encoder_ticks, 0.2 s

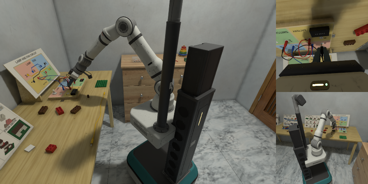R joints -37 31 101 50 17 -65, 568 444 103, 34 53 -77, -84 54 0, 9. Torso joints 358. Base. Camera -446 601 567, 68 -53 -51, -61 -79 0
1627,2399,3194,2621,2236,1312,9,358,0,0,2048

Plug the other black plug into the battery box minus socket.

1622,2432,3175,2665,2225,1268,0,358,0,0,2048
